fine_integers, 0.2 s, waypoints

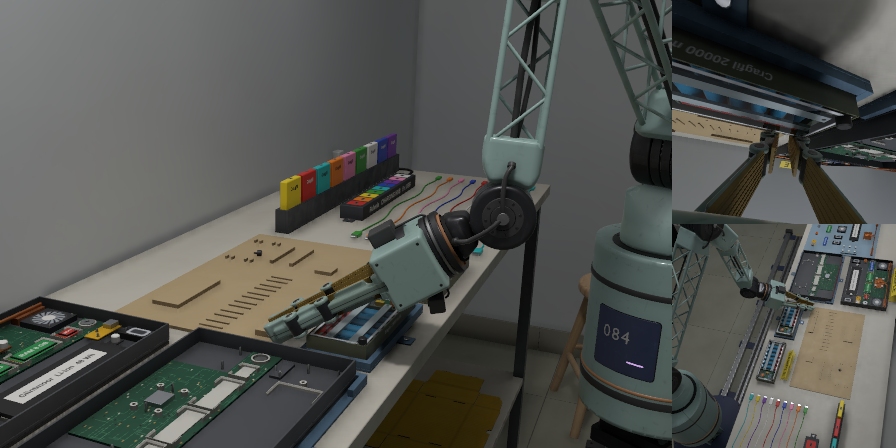R 806 -141 854, 59 -62 -53, 73 69 0, 19. Base. Camera 1403 696 1299, -61 -74 -28, -78 63 2
80623,-14098,85356,8567,19880,-4721,1901,0,0,0

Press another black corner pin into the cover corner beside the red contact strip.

80622,-14098,85156,8569,19882,-4721,1900,-5,-5,0
